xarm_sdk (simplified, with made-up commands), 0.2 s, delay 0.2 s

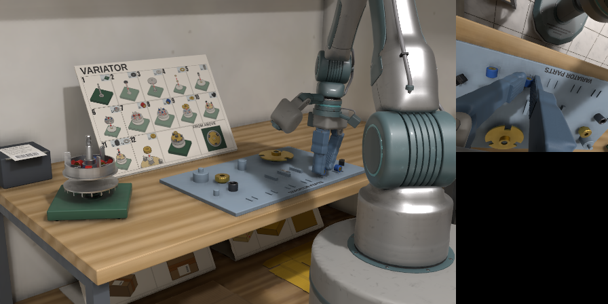R 407 -259 32, 0 12 -99, 3 99 12, 12. Base. Camera -404 795 460, 71 -65 -28, -68 -74 1
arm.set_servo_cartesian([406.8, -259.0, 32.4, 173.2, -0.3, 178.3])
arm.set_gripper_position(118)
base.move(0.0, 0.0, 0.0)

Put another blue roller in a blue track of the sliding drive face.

arm.set_servo_cartesian([434.4, -187.8, 70.1, 173.5, -0.1, 169.2])
arm.set_gripper_position(92)
